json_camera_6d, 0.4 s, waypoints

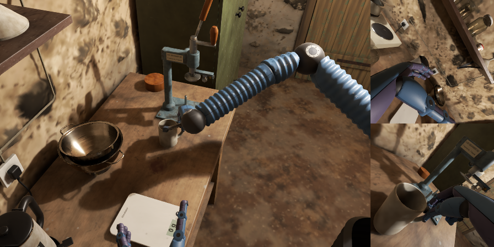R -10 13 1334, -8 50 86, -7 -87 49, 3, tips 14 32 144, 24 48 142, 5 53 142, -9 35 58. L -65 193 647, -27 -70 66, 92 -39 -5, 116, tips 15 27 139, 23 -111 142, 6 -111 142, -11 -112 137. Camera 1864, 1 -74 -68
{"right": {"position": [-0.010, 0.013, 1.334], "rotation": [-0.994, 0.025, -0.105, -0.074, -0.866, 0.494], "gripper": 0.003, "thumb": [0.014, 0.032, 0.144], "index": [0.024, 0.048, 0.142], "middle": [0.005, 0.053, 0.142], "ring": [-0.009, 0.035, 0.058]}, "left": {"position": [-0.065, 0.193, 0.647], "rotation": [-0.293, -0.594, -0.749, 0.919, -0.392, -0.049], "gripper": 0.116, "thumb": [0.015, 0.027, 0.139], "index": [0.023, -0.111, 0.142], "middle": [0.006, -0.111, 0.142], "ring": [-0.011, -0.112, 0.137]}}

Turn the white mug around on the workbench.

{"right": {"position": [-0.009, 0.018, 1.331], "rotation": [-0.993, 0.022, -0.113, -0.069, -0.901, 0.429], "gripper": 0.000, "thumb": [0.018, 0.060, 0.140], "index": [0.017, 0.025, 0.130], "middle": [0.005, 0.039, 0.134], "ring": [-0.009, 0.035, 0.058]}, "left": {"position": [-0.065, 0.194, 0.647], "rotation": [-0.292, -0.595, -0.749, 0.919, -0.391, -0.048], "gripper": 0.116, "thumb": [0.015, 0.027, 0.139], "index": [0.023, -0.111, 0.142], "middle": [0.006, -0.111, 0.142], "ring": [-0.011, -0.111, 0.137]}}
